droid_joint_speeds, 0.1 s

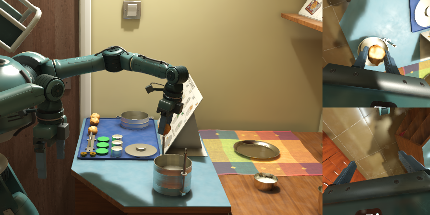R joints 121 68 -101 128 -70 96 -120, 333 -259 274, 1 1 -100, 0 100 1, 110. L joints 103 28 -104 62 108 -99 19, 553 219 226, -18 5 -98, 24 97 0, 40. Torso joints 378. Base. Camera 786 -1288 797, -15 94 -31, 98 18 5

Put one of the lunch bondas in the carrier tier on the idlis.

[0.00, 0.01, 0.00, 0.00, 0.00, 0.00, -0.01, 0.00, 0.00, 0.00, 0.00, 0.01, 0.00, 0.00, 0.01, 0.65, 0.000, 0.000, 0.000, 0.00]
